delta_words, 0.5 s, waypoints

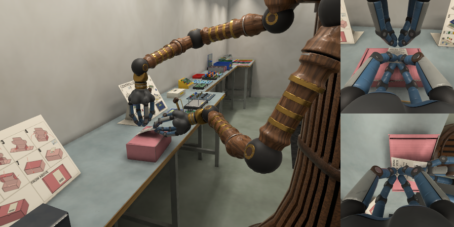R -159 422 1184, -3 100 1, 46 2 -89, 12, tips 0 -16 179, 15 0 179, 0 16 179, -16 0 179. L -83 444 1158, -91 31 29, 0 -67 74, 4, tips 0 14 177, 15 1 177, 2 -10 178, -9 0 178. Base. Camera 1362, -1 31 95, 100 4 0

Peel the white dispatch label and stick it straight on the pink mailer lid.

R right 2 down 12 near 1 tipaway 0 close 1t500499501i500500500m500500500r500500500 L right 6 up 2 ccw 1 close 4t500497498i500497500m497509495r512501493 B500500500
